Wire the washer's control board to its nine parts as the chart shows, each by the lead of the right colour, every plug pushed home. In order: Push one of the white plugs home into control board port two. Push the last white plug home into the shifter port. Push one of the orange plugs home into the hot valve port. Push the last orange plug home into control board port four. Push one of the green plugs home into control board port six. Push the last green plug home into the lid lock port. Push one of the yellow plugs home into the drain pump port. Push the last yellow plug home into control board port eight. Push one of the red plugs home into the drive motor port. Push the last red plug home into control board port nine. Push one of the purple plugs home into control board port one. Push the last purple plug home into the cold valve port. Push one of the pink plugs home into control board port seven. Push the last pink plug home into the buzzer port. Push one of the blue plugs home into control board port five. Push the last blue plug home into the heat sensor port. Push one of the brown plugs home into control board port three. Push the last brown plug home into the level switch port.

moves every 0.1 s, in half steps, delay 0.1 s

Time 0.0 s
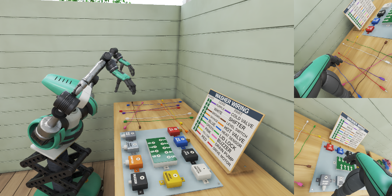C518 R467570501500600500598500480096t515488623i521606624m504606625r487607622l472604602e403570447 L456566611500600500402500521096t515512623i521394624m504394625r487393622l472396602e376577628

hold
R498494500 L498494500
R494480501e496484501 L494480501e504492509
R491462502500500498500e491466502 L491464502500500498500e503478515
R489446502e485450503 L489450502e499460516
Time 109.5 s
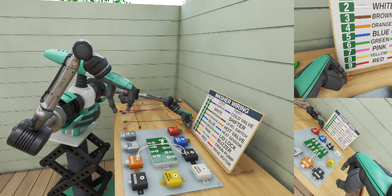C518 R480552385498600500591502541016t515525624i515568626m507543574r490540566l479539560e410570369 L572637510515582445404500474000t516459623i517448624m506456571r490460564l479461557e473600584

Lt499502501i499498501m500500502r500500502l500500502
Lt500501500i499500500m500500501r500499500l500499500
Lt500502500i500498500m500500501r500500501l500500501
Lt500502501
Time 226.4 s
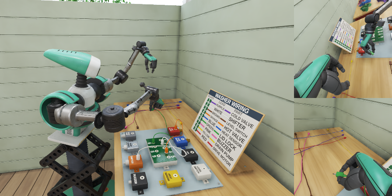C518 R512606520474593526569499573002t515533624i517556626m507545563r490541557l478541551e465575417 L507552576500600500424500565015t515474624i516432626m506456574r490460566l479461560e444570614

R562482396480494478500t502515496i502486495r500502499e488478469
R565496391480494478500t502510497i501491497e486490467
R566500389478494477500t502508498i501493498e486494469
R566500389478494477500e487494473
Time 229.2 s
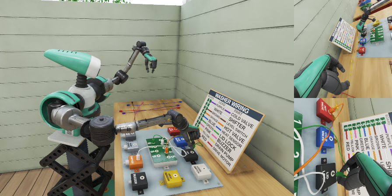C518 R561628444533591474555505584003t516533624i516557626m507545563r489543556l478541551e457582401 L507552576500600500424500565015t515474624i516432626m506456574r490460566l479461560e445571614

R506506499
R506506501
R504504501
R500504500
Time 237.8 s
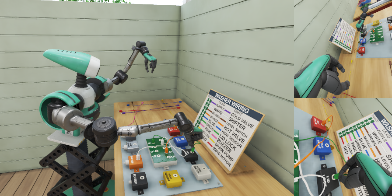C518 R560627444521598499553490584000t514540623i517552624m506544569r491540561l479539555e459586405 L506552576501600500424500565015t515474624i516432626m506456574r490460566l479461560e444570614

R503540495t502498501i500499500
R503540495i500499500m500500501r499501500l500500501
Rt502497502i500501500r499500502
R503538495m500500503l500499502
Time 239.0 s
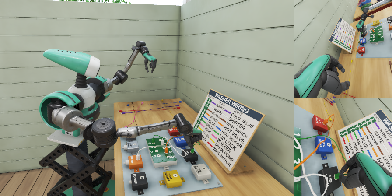C518 R560629444518598496554493584000t515539623i516554625m506544572r490540564l479539558e460585405 L506552576501600500424500565015t515474624i516432626m506456574r490460566l479461560e445571614

R502490502494502507500t500492501i499509500l500500501
R504488503493500507500i499505500
R504486501491498504500
hold
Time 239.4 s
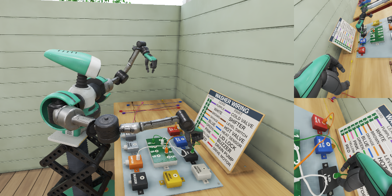C518 R560627444513599492555500584010t515529625i515565625m507544574r490540566l479539559e462582409 L507552576500600500424500565015t515474624i516432626m506456574r490460566l479461560e445571614

hold
R500500500
hold
hold
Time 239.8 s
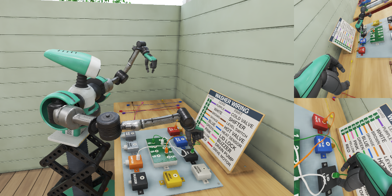C518 R561626444513599490554501584011t515529625i515565625m507544574r490540566l478539559e462582410 L507552576500600500424500565015t515474624i516432626m506456574r490460566l479461560e445571614

hold
R498488502502500500500t500497500i500503500 L509514498497496504500
R495474503502502498500 L522530494493490505500
R487454503502504498500i500503500 L539554488488482510500
R474442505502506500500 L552572484483476511500
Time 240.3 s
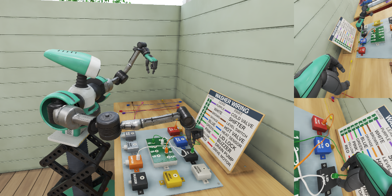C518 R560623444514599491555500584014t515526625i515567625m507544574r490540566l478539559e461580408 L510556575498600497421500561015t515474624i516432626m506456574r490460566l479461560e444572615

R450436506502512500500 L563590480479472514500
R423442505500522500500e447470420 L570600480477468514500
R399450494502528502500e429468408 L572606478475466511500
R388452481504530503500e420470412 L570604478476464509500
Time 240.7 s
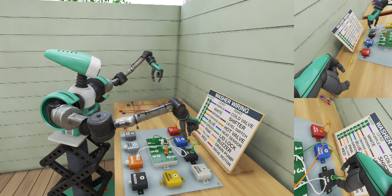C518 R548611445513599489564500577015t515526625i515568625m507544574r490540566l478539559e451574393 L522574570490598481410499545015t515474624i516432626m506456574r490460566l479461560e442577616

R388450461503526505500 L570606480474464509500
R395440446503522505500 L571604480472464507500
R401436435503518505500 L571608480473464505500
R402434431505516505500 L572606478473464503500
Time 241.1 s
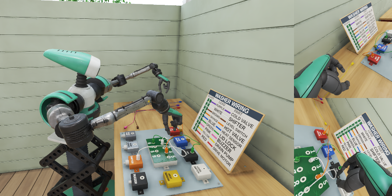C518 R526600437510599489576499564015t515526625i515568625m507544574r490540566l478539559e434571378 L537595565491592461402499522015t515474624i516432626m506456574r490460566l479461560e442581616

R402434429505516505500 L570606478471466500500e514522493
R405432427505516505500 L568606477471466500500
R409430424505516507500 L562602478472466498500
R416424422505514507500 L555596472474468497500
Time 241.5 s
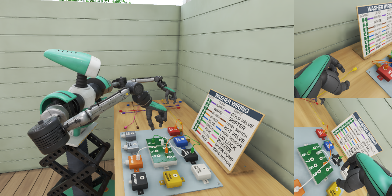C518 R507587422507599492583499555015t515526625i515568625m507544574r490540566l478539559e416570370 L551616560500582443400499499015t515474624i516432626m506456574r490460566l479461560e446587613

R425422417505512505500 L539586471478472496500
R430418412507512506500e448488493 L524570470483476494500
R433416409507512506500 L513550476489482496500
R435414409507510506500 L506530483493488496500
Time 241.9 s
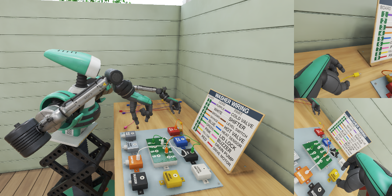C518 R492571406504600495588499547015t515526625i515568625m507544574r490540566l478539559e405569368 L558632553513573432402500481015t515474624i516432626m506456574r490460566l479461560e448592611

R440420414507510506500 L502514490496494499500
R446428424507510506500
R459446441
R472462459502504502500
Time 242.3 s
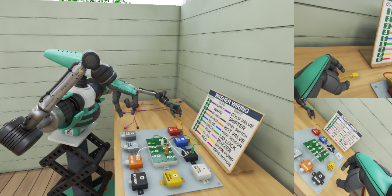C518 R481556390501600500591499541015t515526625i515568625m507544574r490540566l478539559e402567368 L559635552516571431403500478015t515474624i516432626m506456574r490460566l479461560e448593611

R486480479
hold
hold
hold
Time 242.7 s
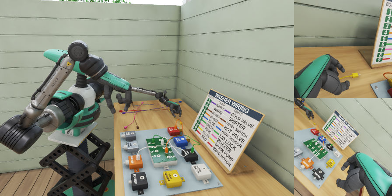C518 R478552386500600500592500540015t515526625i515568625m507544574r490540566l478539559e402567368 L559635552516571431403500478015t515474624i516432626m506456574r490460566l479461560e448593611

L504502493500502500500
L508506483500504498500
L514512470500508498500
L520518463500510500500
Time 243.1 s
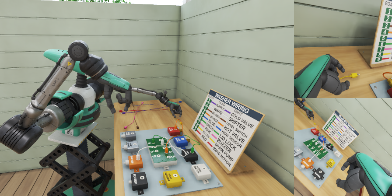C518 R478552386500600500592500540015t515526625i515568625m507544574r490540566l478539559e402567368 L560636549515571431402501480015t515474624i516432626m506456574r490460566l479461560e451594609

L519522459500512500500
L515524464500510500500
L509526475
L505522485
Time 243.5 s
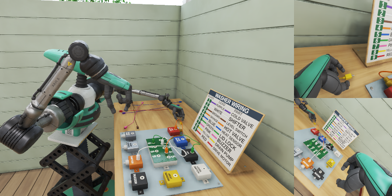C518 R478552386500600500592500540015t515526625i515568625m507544574r490540566l478539559e402567368 L563640542509571430401500487015t515474624i516432626m506456574r490460566l479461560e456598604

L501516494500500500500
L500510498
L500506498
hold
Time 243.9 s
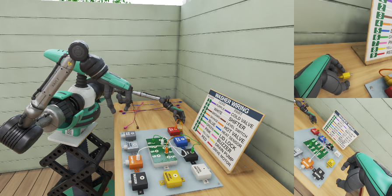C518 R478552386500600500592500540015t515526625i515568625m507544574r490540566l478539559e402567368 L564643541509571430401500487015t515474624i516432626m506456574r490460566l479461560e457600603

hold
hold
L498500500500498500500t500496500i500506500
L498500500500496500500
L498500500500494500500i500506500
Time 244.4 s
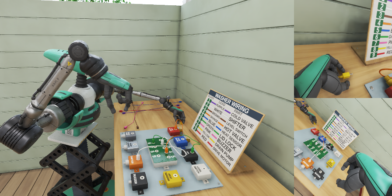C518 R478552386500600500592500540015t515526625i515568625m507544574r490540566l478539559e402567368 L564643540510571430401500486013t516473624i516434626m506456574r490460566l479461560e456599603

Lt499496500i500507499
L500500500
Lt499496500i500506500
Lt499496500i500504500
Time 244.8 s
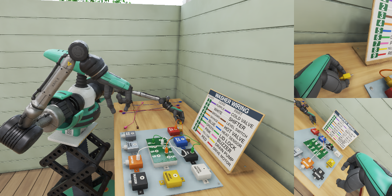C518 R478552386500600500592500540015t515526625i515568625m507544574r490540566l478539559e402567368 L564643540511571430401500484005t516469624i516441625m506456574r490460566l479461560e456599604

Lt499498499i500502499
Lt500492498i501507497m500500498r500499498l500500498
Lt500487496i502511495m501500497r500500497
Lt500493498i501506498l501500497
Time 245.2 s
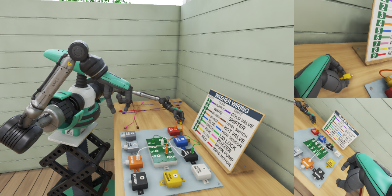C518 R478552386500600500592500540015t515526625i515568625m507544574r490540566l478539559e402567368 L564643540511571430401500484004t516468624i516443625m506456573r490460565l479460559e456599604

L500498500t500492498i501506498m500500497r500500497
L500494500m500500497r500500497l501500498
L500486502m500500497l500500498
L498478508498498500500m500500497r500500497l500500498e498484508
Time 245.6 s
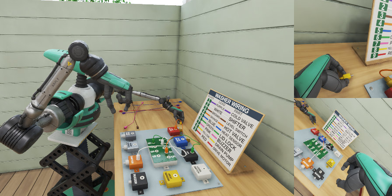C518 R478552386500600500592500540015t515526625i515568625m507544574r490540566l478539559e402567368 L564643540511571430401500484003t516468624i516443625m506456570r490460562l479460556e456599604

L499466516
L497456524496496499500m500500497r500499497l500499498
L497444534496494499500
L495434542494494499500
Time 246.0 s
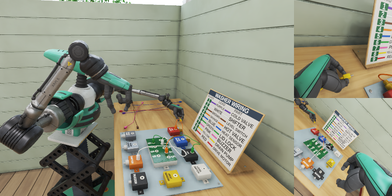C518 R478552386500600500592500540015t515526625i515568625m507544574r490540566l478539559e403567368 L563636544513569429402500482003t516468624i516443625m506456566r490460559l479460554e454595607

L495422552492494498500m500500498r500499499l500499498
L494412560490492498500
L492404570490490498500
L492398578488488498500r500499499
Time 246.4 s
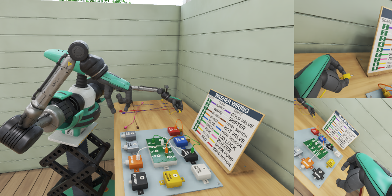C518 R478552386500600500592500540015t515526625i515568625m507544574r490540566l478539559e403567368 L563619555518565426403500477003t516468624i516443625m507456564r490459558l478459552e448589612

L491396584489488496500
L491396586489488496500
L491394586489488496500
L491394584487488495500
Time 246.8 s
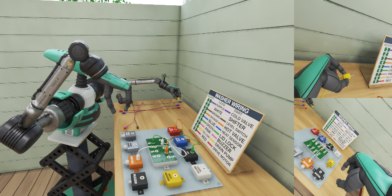C518 R478552386500600500592500540015t515526625i515568625m507544574r490540566l478539559e403567368 L561598572526559423405500468003t516468624i516443625m507456564r490458557l478459551e442584616

L491394582487486495500
L491394582487484495500
L491394582485482493500
L490394580483480492500
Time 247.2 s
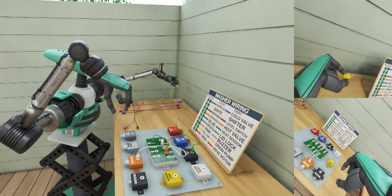C518 R478552386500600500592500540015t515526625i515568625m507544574r490540566l478539559e403567368 L560577588536551422409500458003t516468624i516443625m507456564r490458557l478459551e439581617

L490392578482478490500
L491392576480478488500e498482502
L491392572479476485500t501492498i501507498r499499499
L490390567479472485500
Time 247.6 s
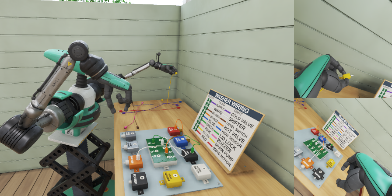C518 R478552386500600500592500540015t515526625i515568625m507544574r490540566l478539559e402567368 L559555604551537422416500445003t515468624i516443625m507456564r490458557l478459551e439577617

L491390562479470483500m500499499
L491388555479470481500t502491497i502510497
L492390547481472482500t502489497i502512496
L494390540483476482500t502487496i502513495
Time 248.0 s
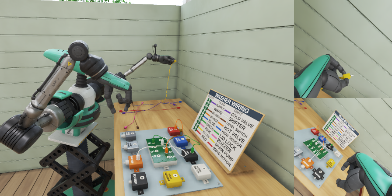C518 R478552386500600500592500540015t515526625i515568625m507544574r490540566l478539559e402567368 L558532617569519430429500430003t516467624i516443625m507455563r490457556l478459551e441575616

L494394531487478485500t501485495i502514494
Re502500500 L494400521490482488500t502484495i503516494e531466480
L491410504494488491500e522462480
L486420487e522464480
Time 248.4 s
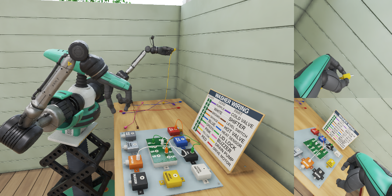C518 R478552386500600500592500540015t515526625i515568625m507544574r490540566l478539559e403567368 L557510623579507439439500421003t516467624i516443625m507455563r490457556l478459551e448568612

L480432469502500500500m500500499
L475442454505506507500t501489497i501511496
L467456440508514512500t501494498i500506497
L462466427511520515500
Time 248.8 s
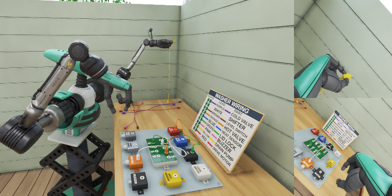C518 R478552386500600500592500540015t515526625i515568625m507544574r490540566l478539559e403567368 L552497616578509438438500422003t516467624i517443625m507455562r490457556l478459551e451562608

L457476413515524515500t501492498i500508497m500500501
L451484402519526518500t501490497i501509497
L446492393523530519500t502489497i502511497e502476488
L444494386525532519500t501487496i502513495e503472486
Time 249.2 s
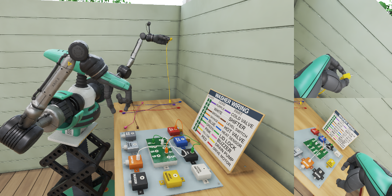C518 R478552386500600500592500540015t515526625i515568625m507544574r490540566l478539559e403567368 L542493598565525428426500433003t516467624i516443625m507455563r490457556l478459551e453557606

L446500387525532517500t502486496i503515495m500500499
L446504387525532517500t502484495i503516494
L448512393525532515500
L450518396528532514500
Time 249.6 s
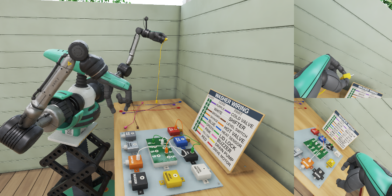C518 R478552386500600500592500540015t515526625i515568625m507544574r490540566l478539559e403567368 L531495575545544422413500450003t517467624i517443625m507455562r490457556l478459551e455553602

L453528399528532514500
L454540405526532512500e510498490
L457550412525534509500e507506497
L461562421525536507500
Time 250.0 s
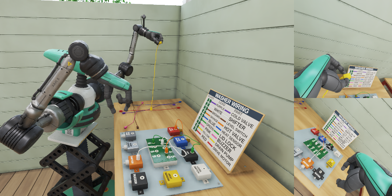C518 R478553386500600500592500540015t515526625i515568625m507544574r490540566l478539559e403567368 L520502555524562425405500470003t517467624i517443625m507455562r490457556l478459551e457553600

L464570425524538505500
L465582430522540502500
L465588434522544502500
L463590433522546501500
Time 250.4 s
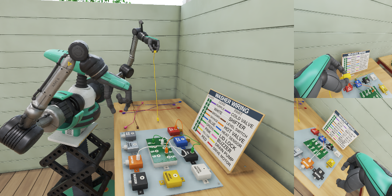C518 R478552386500600500592500540015t515526625i515568625m507544574r490540566l478539559e403567368 L512518540504574433400501496003t517467624i517443625m507455562r490457556l478459551e458559602

L463592433521548498500
L459594430519550498500
L458594428519552496500e503534507
L455592423518554493500
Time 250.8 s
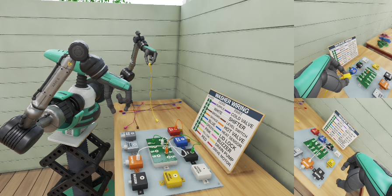C518 R478552386500600500592500540015t515526625i515568625m507544574r490540566l478539559e403567368 L503537527484583447404500529003t517467624i517443625m507455562r490457556l478459551e460567603

L451590419518554491500
L448588414517554489500
L448584416517554487500
L451580422515556487500
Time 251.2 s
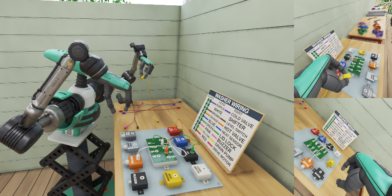C518 R478552386500600500592500540015t515526625i515568625m507544574r490540566l478539559e403567368 L492555511474590466422501562003t517467624i517443625m507455562r490457556l478459551e464572599

L455574430513556486500
L460568439511554484500
L464564448510554482500t503486496i501514494
L470560457508554481500t503488496i501513495
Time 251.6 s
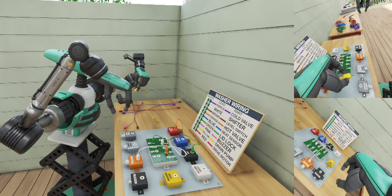C518 R478552386500600500592500540015t515526625i515568625m507544574r490540566l478539559e403567368 L483570499475596486451500587003t517467624i517443625m507455562r490457556l478459551e471577592

L478556467506554481500t502493498i500508497l500500499e518520471
L484550476504554480500t501494498i501506498m500500501
L487546485504554480500t500492498i501507498
L489546492502554480500t500493498i501506498l501500500
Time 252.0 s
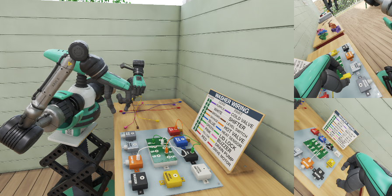C518 R478552386500600500592500540015t515526625i515568625m507544574r490540566l478539559e403567368 L480581493485599498487500599004t518468624i516443625m507455563r490457556l478458551e474581586

L493544494498554479500t499493498l501500501
L495544497496554479500
L494544499494554478500
L494544499494554480500
